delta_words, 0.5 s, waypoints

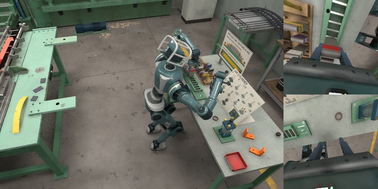R 561 1137 1045, -1 100 0, 22 0 -98, 54. L 494 1245 1486, 1 100 1, -98 1 -21, 50. Base. Camera 2229, -1 73 68, 100 1 0

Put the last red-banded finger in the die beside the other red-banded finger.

R right 0 tipaway 0 L down 25 away 1 tipleft 1 close 10 B500500500
